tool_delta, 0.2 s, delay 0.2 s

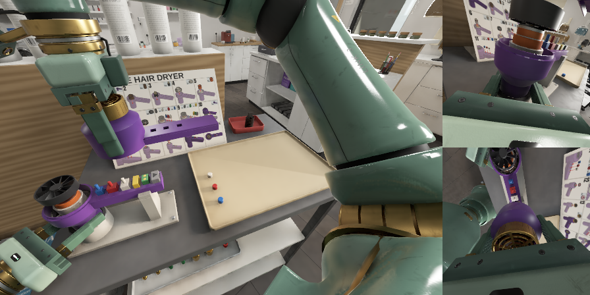R -178 150 229, 2 100 -1, -35 2 94, 84. L -302 343 187, 41 8 91, 91 0 -41, 53. Base. Head -42 39. Camera 409, 0 62 78, 100 0 0

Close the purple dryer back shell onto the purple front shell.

R598502485499501500489 L498500500500499500491 B500500500 E501500
